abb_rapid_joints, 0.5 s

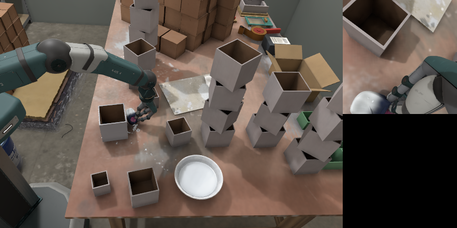R joints -55 74 55 51 18, 387 513 819, -48 -37 -80, 63 49 -60, 0, tips 12 36 124, 23 45 124, 5 49 126. Torso joints 711. Base. Camera 780 -154 1709, -23 63 -74, 91 42 8
MoveAbsJ [-55.2,74.3,55.1,50.5,17.6], vmax, fine, tool0;
g_MoveTo 0.0;
Set_thumb [11.9,36.0,124.2];
Set_index [23.3,45.3,124.0];
Set_middle [4.6,49.2,126.4];
Set_torso [711.4];
Set_base [0.0,0.0,0.0];

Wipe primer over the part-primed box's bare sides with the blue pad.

MoveAbsJ [-55.6,62.3,62.3,55.3,18.1], vmax, fine, tool0;
Set_thumb [16.6,53.1,118.4];
Set_index [19.7,37.5,120.8];
Set_middle [4.3,41.9,122.3];
